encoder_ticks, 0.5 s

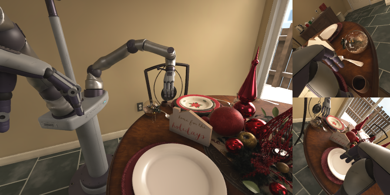R joints 40 27 37 22 100 -83, 397 -586 308, 0 -1 -100, 71 71 -1, 106, tips 16 -12 136, 28 115 137, 6 116 138, -18 116 134. L joints -7 57 54 23 67 -92, 608 94 91, 1 -7 -100, 0 100 -7, 65, tips 16 -11 137, 26 -92 138, 5 -92 138, -16 -93 134. Camera 661 -787 439, -20 90 -39, 98 20 -6
2507,2357,2470,2296,3183,1102,106,16,-12,136,28,115,137,6,116,138,-18,116,134,1972,2701,2661,2307,2814,1002,65,16,-11,137,26,-92,138,5,-92,138,-16,-93,134

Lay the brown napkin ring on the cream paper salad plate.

2507,2357,2470,2296,3183,1102,106,16,-12,136,28,115,137,6,116,138,-18,116,134,1979,2692,2742,2319,2750,962,65,17,-11,137,27,-92,138,5,-93,138,-16,-93,134
